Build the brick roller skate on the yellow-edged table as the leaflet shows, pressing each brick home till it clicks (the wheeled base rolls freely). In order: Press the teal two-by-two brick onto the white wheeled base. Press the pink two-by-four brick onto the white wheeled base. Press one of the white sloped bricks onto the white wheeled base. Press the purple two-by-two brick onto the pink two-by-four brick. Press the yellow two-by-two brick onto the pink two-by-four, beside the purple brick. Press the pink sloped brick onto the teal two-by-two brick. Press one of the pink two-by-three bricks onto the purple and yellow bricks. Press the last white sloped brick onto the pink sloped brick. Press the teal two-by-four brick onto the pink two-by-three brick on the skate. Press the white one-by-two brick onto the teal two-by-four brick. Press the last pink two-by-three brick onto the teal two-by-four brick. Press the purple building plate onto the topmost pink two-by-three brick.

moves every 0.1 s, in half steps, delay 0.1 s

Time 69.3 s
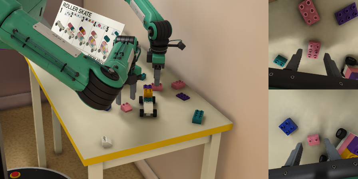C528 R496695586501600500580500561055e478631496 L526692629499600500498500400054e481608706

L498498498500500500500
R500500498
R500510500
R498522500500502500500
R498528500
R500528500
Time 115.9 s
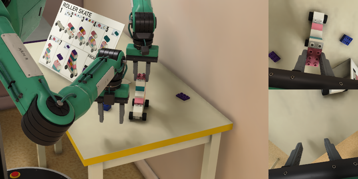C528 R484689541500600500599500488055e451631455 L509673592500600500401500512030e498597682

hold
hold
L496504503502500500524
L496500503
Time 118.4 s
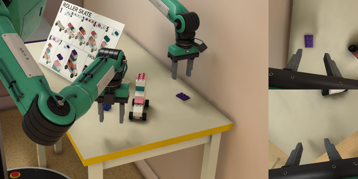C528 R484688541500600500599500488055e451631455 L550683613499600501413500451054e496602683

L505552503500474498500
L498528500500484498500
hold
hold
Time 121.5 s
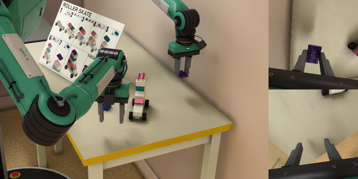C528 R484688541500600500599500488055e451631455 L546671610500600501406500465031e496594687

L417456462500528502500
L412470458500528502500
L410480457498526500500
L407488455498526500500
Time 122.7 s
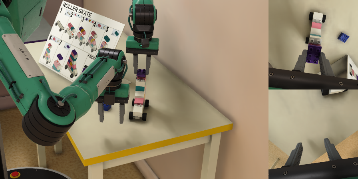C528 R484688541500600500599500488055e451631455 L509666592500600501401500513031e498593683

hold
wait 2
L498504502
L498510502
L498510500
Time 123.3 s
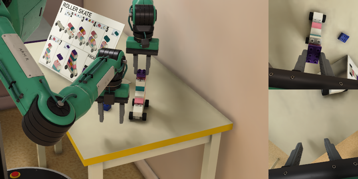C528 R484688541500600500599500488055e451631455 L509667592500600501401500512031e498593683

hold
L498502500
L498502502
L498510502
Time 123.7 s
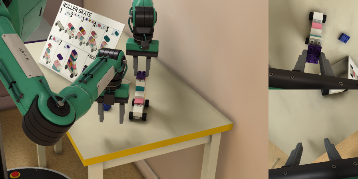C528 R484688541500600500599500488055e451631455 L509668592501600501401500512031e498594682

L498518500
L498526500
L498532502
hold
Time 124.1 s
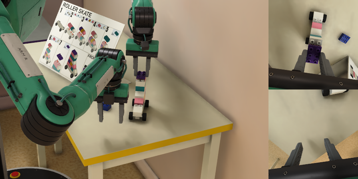C528 R484688541500600500599500488055e451631455 L509668592501600501401501512031e499594682

hold
L499524506
L499516504
L499514504
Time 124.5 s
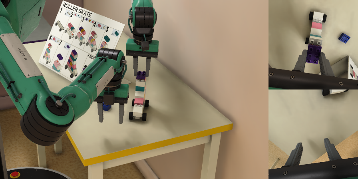C528 R484689541500600500599500488055e451631455 L509668592501600501401500512031e499594682

L498514502498498500500
hold
hold
hold
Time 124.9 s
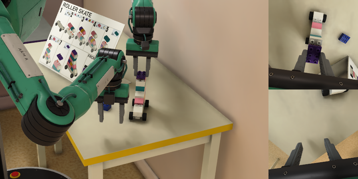C528 R484688541500600500599500488055e451631455 L509668592501600501401500512031e499594682

L499506504
L499498504
hold
L498496500
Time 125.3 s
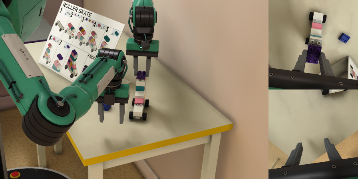C528 R484688541500600500599500488055e451631455 L509668592500600501401500512031e498594683

L496498501
hold
L498502500
L498504500
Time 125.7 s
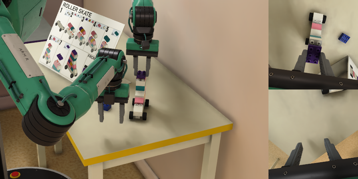C528 R484688541500600500599500488055e451631455 L509668592500600500401500512031e498594683

L498512500
L498520502
L498528502
L498532502
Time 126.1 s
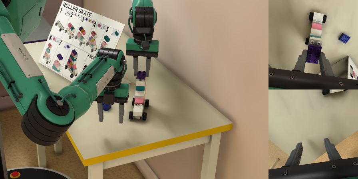C528 R484688541500600500599500488055e451631455 L509668592501600501401500512031e498594682

L499534504
hold
L499524504
L497516505
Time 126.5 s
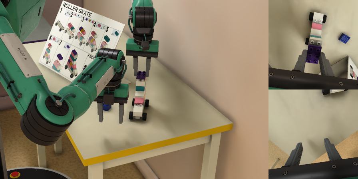C528 R484688541500600500599500488055e451631455 L509668592501600501401500512031e499594682

L497514505
hold
hold
hold
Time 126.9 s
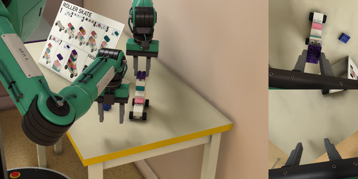C528 R484688541500600500599500488055e452631455 L509668592501600501401500512031e498594682

L498508502
L498504502
L498502502
L498498500
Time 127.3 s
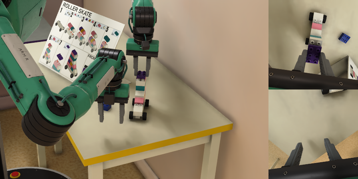C528 R484688541500600500599500488055e451631455 L509668592500600501401500512031e498594683

L498496500
L496494503
L497496505
L499498504
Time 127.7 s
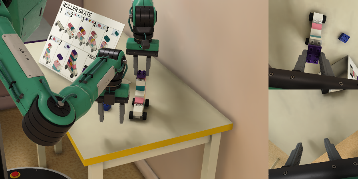C528 R484688541500600500599500488055e451631455 L509667593500600500401500512031e498594683

hold
hold
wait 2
L496500503
hold
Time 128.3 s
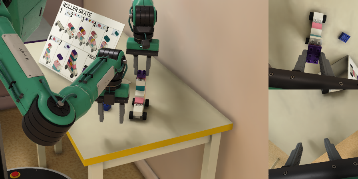C528 R484688541500600500599500488055e451631455 L509667593500600501401500512031e498594684

L498502502
hold
L498504500
L498512500
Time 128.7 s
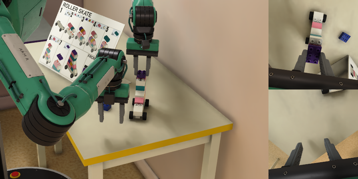C528 R484688541500600500599500488055e451631455 L509668593500600500401500512031e498594684

L498518500
L498524502
L498526502
L498528502
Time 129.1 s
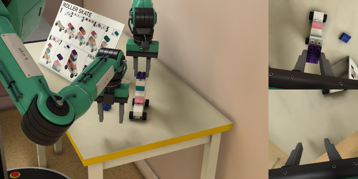C528 R484688541500600500599500488055e451631455 L509669593501600501401501512031e498595683

L499526504
L497518505
L497508505
L497506505
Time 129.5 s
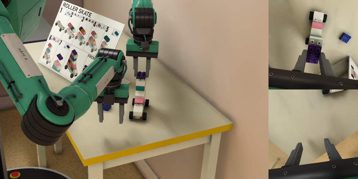C528 R484689541500600500599500488055e451631455 L509669593501600501401501512031e498595683

hold
hold
hold
hold
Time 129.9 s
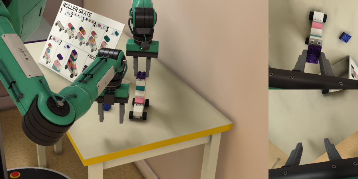C528 R484688541500600500599500488055e451631455 L509669593501600501401501512031e498595683

L498502500500500500524
L498498500
hold
hold
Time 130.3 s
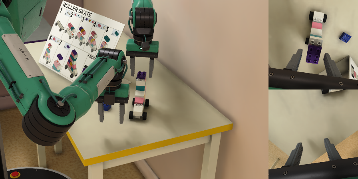C528 R484688541500600500599500488055e451631455 L509669593501600501401500512055e498595683

hold
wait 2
L497474505500500500510
L494448511
L490430531e490460533
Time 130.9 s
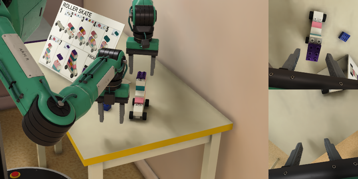C528 R484688541500600500599500488055e451631455 L509664594501600501401500512065e497592685

L484426550e480454553
L480426563e470458565
L478436566e466468564
L480458555500500502500e470476553
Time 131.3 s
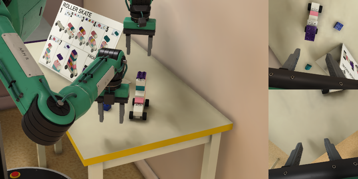C528 R484688541500600500599500488055e451631455 L505649606501600500401501512065e491583698

L485480538
L491492518
L497498507
hold
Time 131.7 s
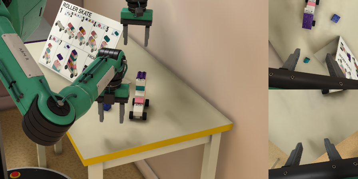C528 R484688541500600500599500488055e451631455 L503646612500600500401500512065e488582703

hold
hold
hold
hold
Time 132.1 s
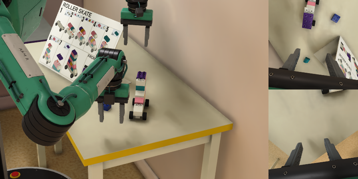C528 R484688541500600500599500488055e451631455 L503646612500600501401500512065e488582703

hold
hold
hold
hold
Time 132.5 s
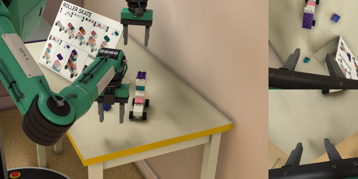C528 R484688541500600500599500488055e451631455 L503646612500600501401500512065e488582703

done
